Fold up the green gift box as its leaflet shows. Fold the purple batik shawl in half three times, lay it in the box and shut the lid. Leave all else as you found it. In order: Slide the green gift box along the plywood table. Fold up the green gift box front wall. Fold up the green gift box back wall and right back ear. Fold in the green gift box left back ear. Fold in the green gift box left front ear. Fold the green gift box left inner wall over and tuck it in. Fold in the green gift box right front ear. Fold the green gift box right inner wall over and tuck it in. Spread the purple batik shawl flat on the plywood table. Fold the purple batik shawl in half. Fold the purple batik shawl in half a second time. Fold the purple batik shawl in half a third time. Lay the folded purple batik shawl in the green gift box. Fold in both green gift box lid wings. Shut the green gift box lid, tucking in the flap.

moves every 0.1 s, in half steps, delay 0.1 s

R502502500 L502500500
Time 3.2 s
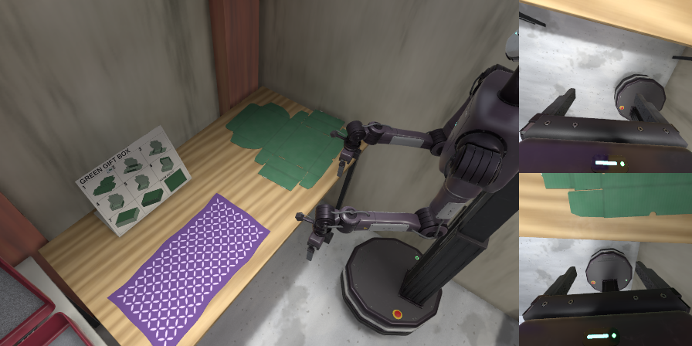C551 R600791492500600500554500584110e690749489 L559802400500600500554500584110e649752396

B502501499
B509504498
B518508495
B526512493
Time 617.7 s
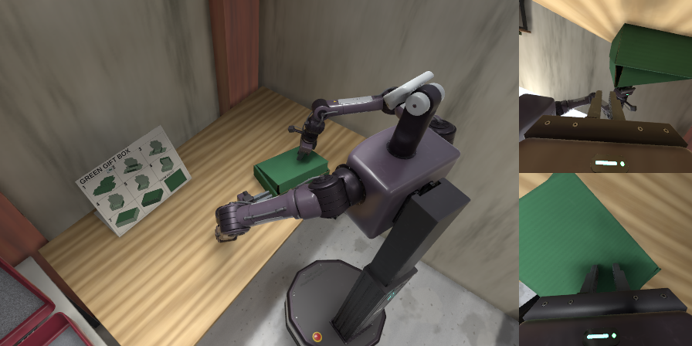C551 R552800516480598508517495598026e638715513 L516795457587500550450508586013e484731386

hold
hold
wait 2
R502506500502500502500
R502506500505500503500
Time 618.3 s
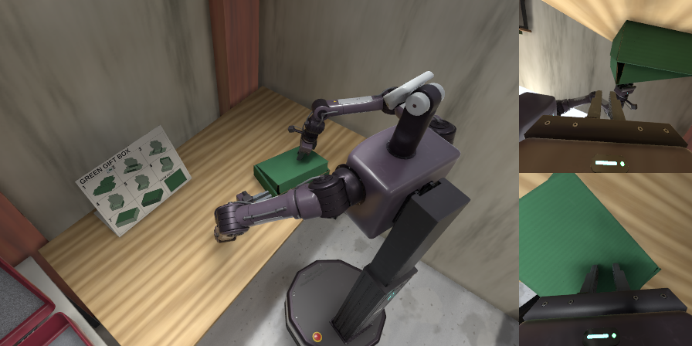C551 R552800516480598508517495598026e638715513 L516794457587500550450508586013e483729385

R504508497506500503500
R504512497508500503500
R504514497508500503500
R504510497509500505500
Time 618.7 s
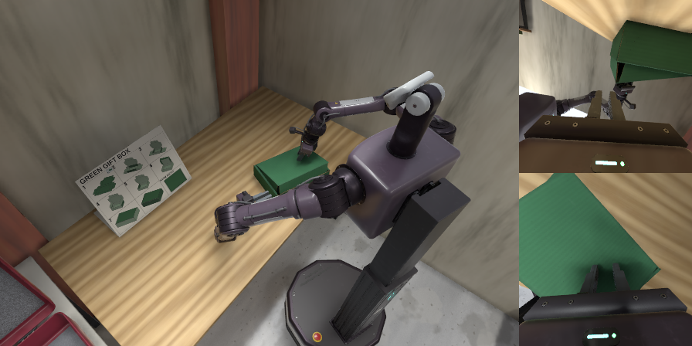C551 R552801516477597512517492598026e639716513 L516794457587500550450508586013e483729385

R504510497509500505500
R504512497508500503500
R504512499508500503500
R504512499509500505500
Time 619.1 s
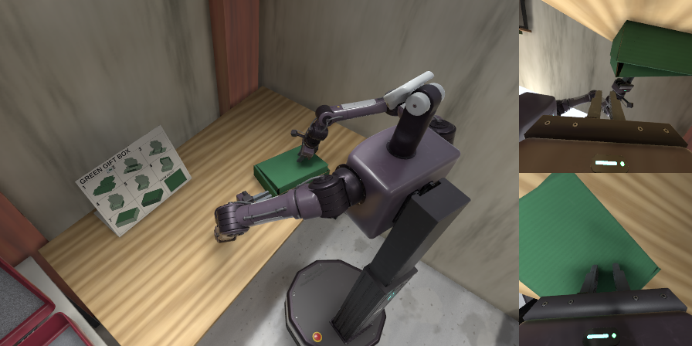C551 R552803516474595518517487598026e641717513 L516794457587500550450508586013e483729385

R504510499509500505500
R502510500509500505500
R502510500508500503500
R502510498506500503500
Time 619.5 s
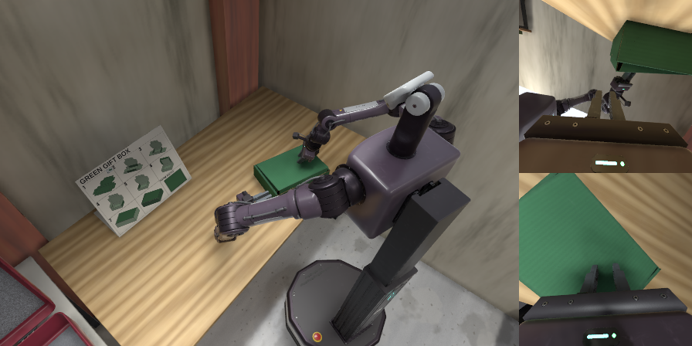C551 R552804516471593523518481597026e644718513 L516794457587500550450508586013e483729385

R502510498506500503500
R502508500506500503500
R502506500506500503500
R502508500
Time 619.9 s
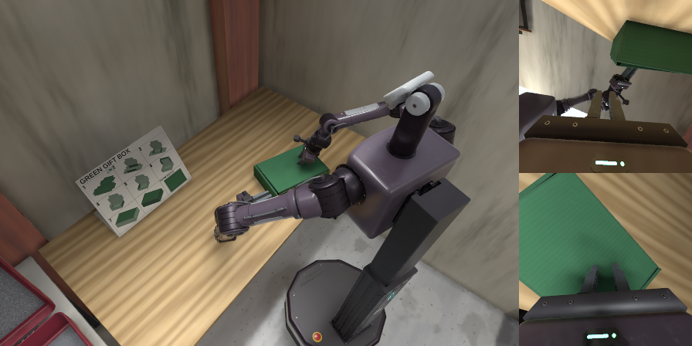C551 R553806515468591528518477596026e645719513 L516794457587500550450508586013e483729385

R502508500504500501500
R502508500505500503500
R502506500505500503500
R502506500504500501500
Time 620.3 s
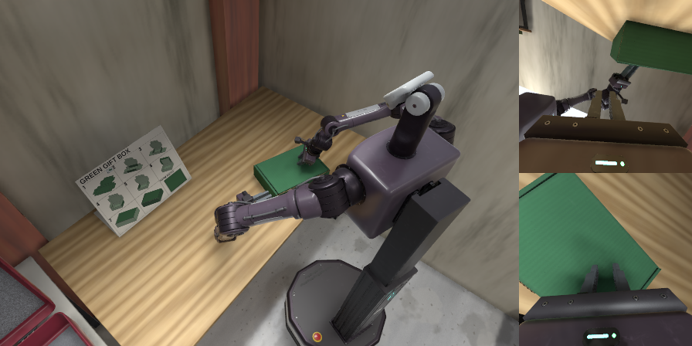C551 R553806515467589531519475595026e646720512 L516794457587500550450508586013e483729385

R502506500
R502506500502500500500
hold
hold
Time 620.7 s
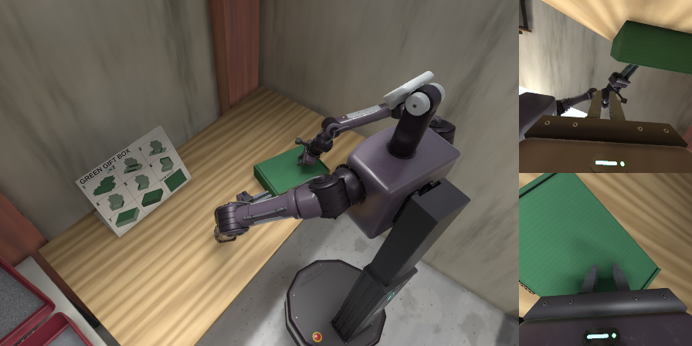C551 R553807515466588532519473594026e646720512 L516794457587500550450508586013e483729385

hold
R502506500
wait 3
R502502500
R502500500
R502498500
R502494500e499490504
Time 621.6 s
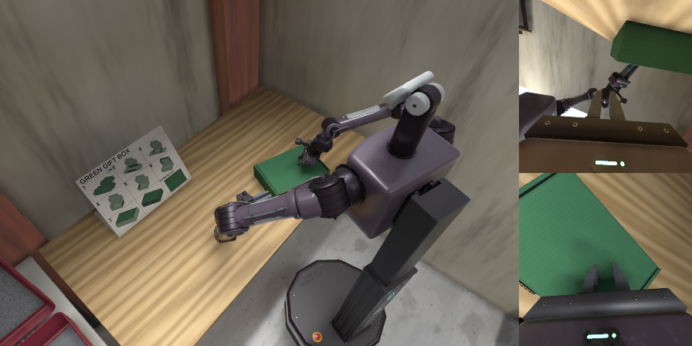C551 R553807515466588532519473594026e646720512 L516794457587500550450508586013e483729385

R502486500
R502478498
R506470497
R512464496
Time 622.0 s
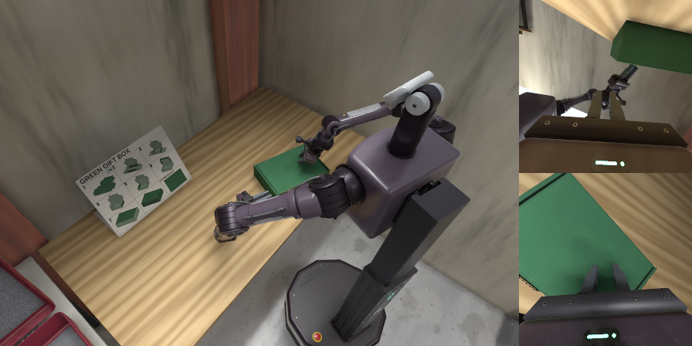C551 R553802515466588533519473594026e647718513 L516794457587500550450508586013e483729385

R518462498
R520466497
R514480498
hold
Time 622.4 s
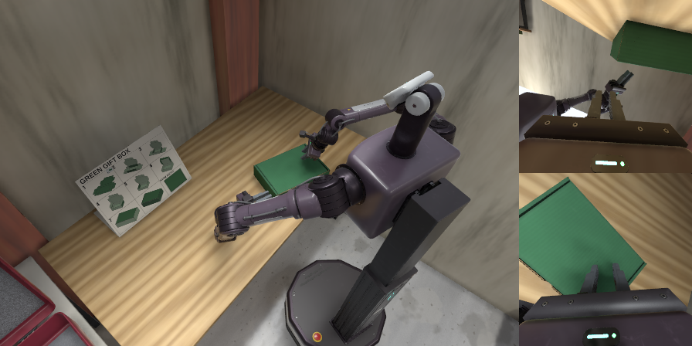C551 R556795515466588533519473594026e650715514 L516794457587500550450508586013e483729385

hold
hold
R506494497500500502540 L501492494500500500540
R512486498500500502540 L500484488500500500540
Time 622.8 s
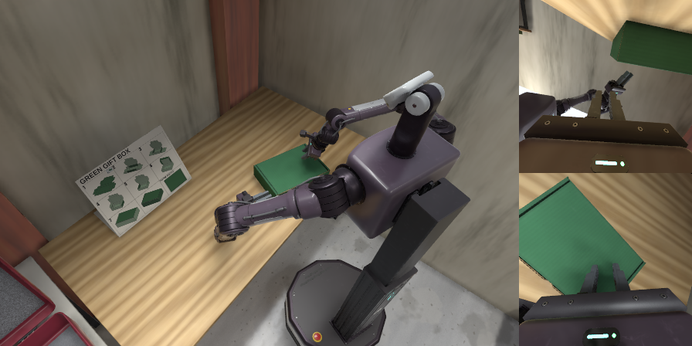C551 R557795515466588533519473594026e650715514 L516794457587500550451508587013e483729385

R518478498500500500540 L500476482500500500540
R520474497500500500540 L501470480500500500540e483460478
R522470499500500500540e515480504 L499466478500500500540e486454470
R524468499500500500540 L500462474500500500540e485452468
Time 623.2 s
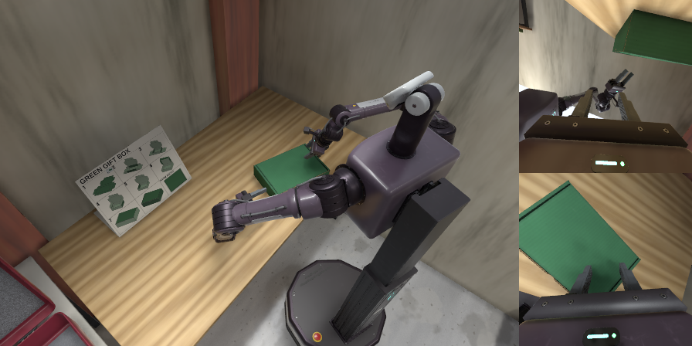C551 R560789514465588533519473594058e654713514 L515788453587500550450508586053e480722382

R526464498500500500540 L500460474500502500540e487448467
R528464498500500500540 L500458474500502500540e493456465
R526464498500500500530 L498458474500500500540e496456460
R524468497 L498462474500500500540e498458458
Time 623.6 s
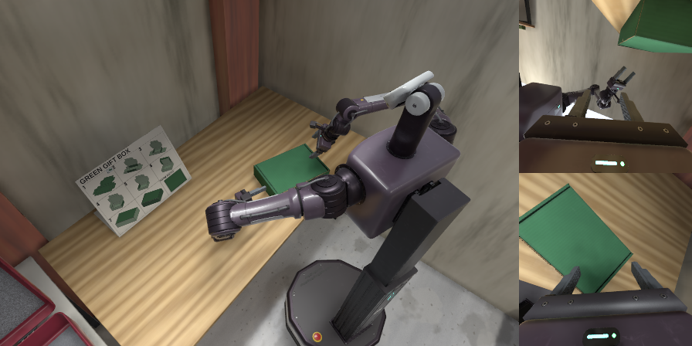C551 R566781514465588533519473594102e659708514 L515779448587500550451509587061e477711374

R522470499 L499464478500500500540e503464461
R520472499 L501468480500500500527e507470463
R516476500 L500476484e507478463
R514484498 L500482486e506484467
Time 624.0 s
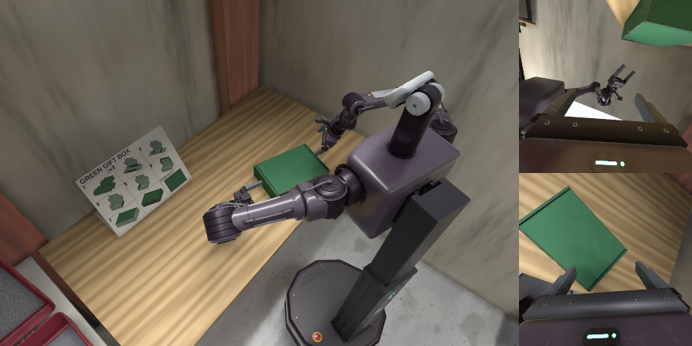C551 R570774514465588533519473594110e664705514 L514771443587500550450509586110e478703365

R508492499 L501488492e503490481
Le502498498
hold
L502502498
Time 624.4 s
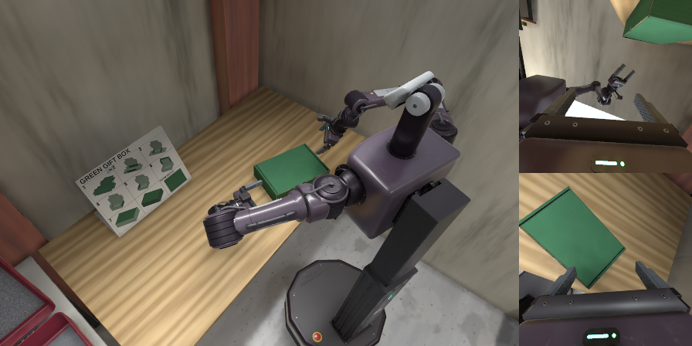C551 R571773514465588533519473594110e665704514 L514769442587500550450509586110e479701361

hold
hold
hold
hold
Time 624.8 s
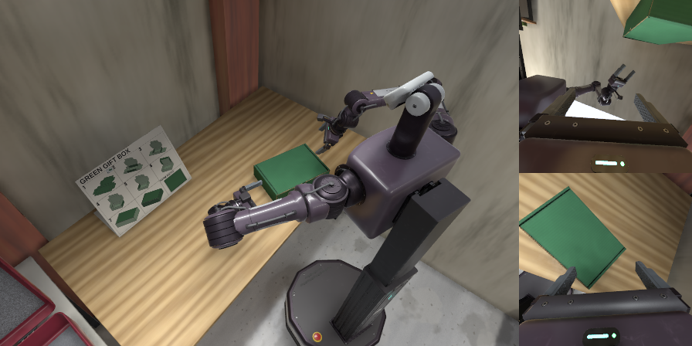C551 R571772514465588533519473594110e665704514 L514769442587500550450509586110e479701361

hold
hold
hold
hold
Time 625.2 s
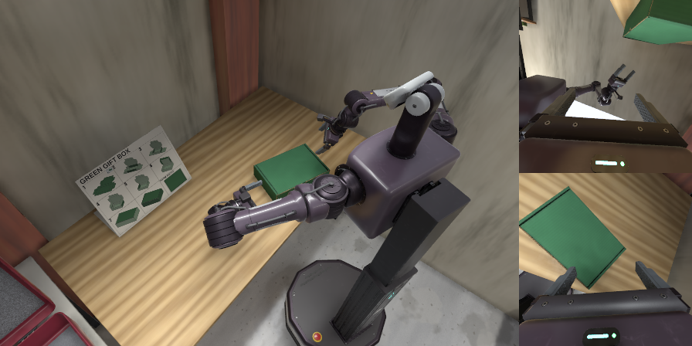C551 R571772514465588533519473594110e665704514 L514769442587500550450509586110e479701361

hold
hold
hold
hold
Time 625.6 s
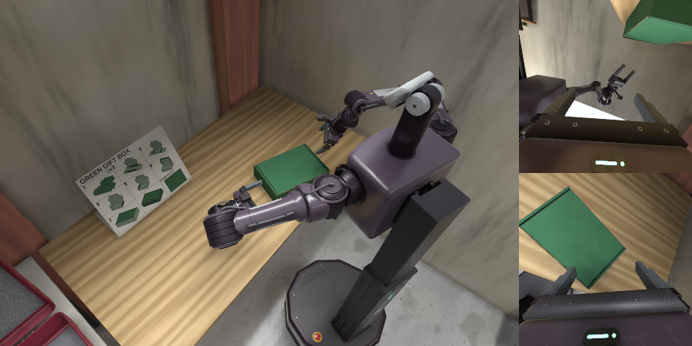C551 R571772514465588533519473594110e665704514 L514769442587500550450509586110e479701361

done
